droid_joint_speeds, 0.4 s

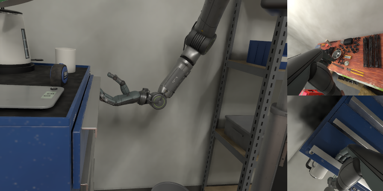R joints -43 28 72 -119 -64 -9, 82 -734 134, 49 -50 71, 50 -51 -70, 49, tips 18 24 148, 25 93 150, 5 89 150, -15 92 146, -33 93 130. L joints 37 15 100 12 -98 12, 731 262 299, 0 0 -100, -100 0 0, 114, tips 18 13 147, 25 -124 148, 5 -124 149, -15 -125 145, -33 -123 122. Torso joints 904. Camera 749 -82 340, -80 -54 -27, -57 81 8

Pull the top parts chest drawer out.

[-0.22, -0.23, 0.06, -0.25, -0.16, 0.10, 0.63, 0.000, 0.000, 0.000, -0.002, -0.010, -0.001, 0.000, 0.000, 0.000, 0.000, -0.006, -0.002, 0.001, -0.003, 0.000, 0.01, -0.01, -0.02, -0.02, 0.00, 0.00, 0.00, 0.000, 0.000, 0.000, 0.000, 0.000, 0.000, 0.000, 0.000, 0.000, 0.000, 0.000, 0.000, 0.000, 0.000, 0.000, 0.000]
